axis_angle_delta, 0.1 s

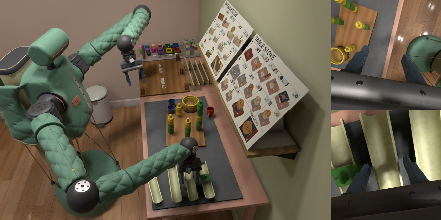R 805 -405 60, 4 -25 -97, -99 -17 0, 66. L 519 -25 394, 20 -22 -96, -97 -15 -17, 66. Camera 769 -1113 1155, -7 75 -66, 100 6 -4

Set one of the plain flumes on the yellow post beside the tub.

right position: 0.0 0.1 0.0; gripper: 2.6
left position: 0.0 0.0 0.0
